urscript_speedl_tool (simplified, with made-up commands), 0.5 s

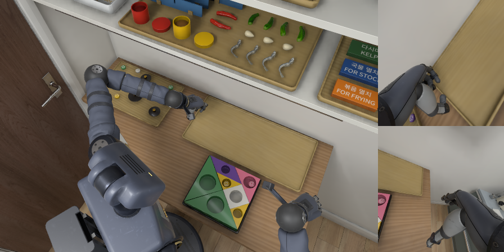R 316 966 249, 0 100 0, 84 0 55, 96, tips 15 -12 123, 21 106 124, 4 106 125, -13 107 122, -28 104 102. L -2 1144 744, 0 100 0, -81 0 -58, 19, tips 17 -23 107, 17 -71 108, 6 -44 74, -10 -40 66, -22 -39 59. Base. Camera 2043, -3 86 51, 100 3 0

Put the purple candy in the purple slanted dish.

right: speedl(in_tool([0.000, 0.000, 0.000, 0.00, 0.00, 0.00]), a=5)
right: rq_move(0)
right: set_thumb([0.000, 0.000, 0.000])
right: set_index([0.000, 0.000, 0.000])
right: set_middle([0.000, 0.000, 0.000])
right: set_ring([0.000, 0.000, 0.000])
right: set_little([0.000, 0.000, 0.000])
left: speedl(in_tool([-0.264, -0.010, 0.034, 0.00, 0.00, -0.86]), a=5)
left: rq_move(204)
left: set_thumb([0.000, 0.000, 0.000])
left: set_index([0.000, 0.000, 0.000])
left: set_middle([0.000, 0.000, 0.000])
left: set_ring([0.000, 0.000, 0.000])
left: set_little([0.000, 0.000, 0.000])
set_base([0.000, 0.000, 0.000])
